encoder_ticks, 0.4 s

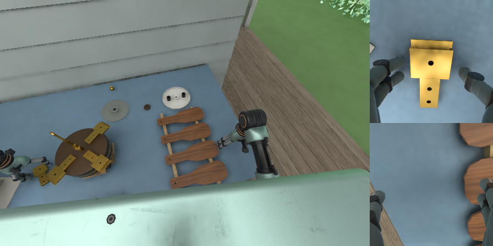R joints -9 10 119 10 -109 -85, 359 -269 80, 0 0 -100, 0 100 0, 126, tips 0 -75 146, 12 74 147, -12 74 147. L joints 5 55 49 59 -72 89, 347 685 23, 0 -1 -100, 55 -83 1, 76, tips 0 47 145, 12 -46 146, -12 -47 147. Torso joints 765. Base. Camera 119 -5 750, 50 -5 -87, -10 -99 0
1947,2158,3398,2163,804,1080,126,0,-75,146,12,74,147,-12,74,147,2105,2670,2608,2720,1227,3064,76,0,47,145,12,-46,146,-12,-47,147,765,0,0,2048

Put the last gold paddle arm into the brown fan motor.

1947,2157,3398,2162,803,1079,126,0,-75,146,12,74,147,-12,74,147,2120,2656,2584,2703,1237,3052,76,0,47,145,12,-46,146,-12,-47,147,765,0,0,2048
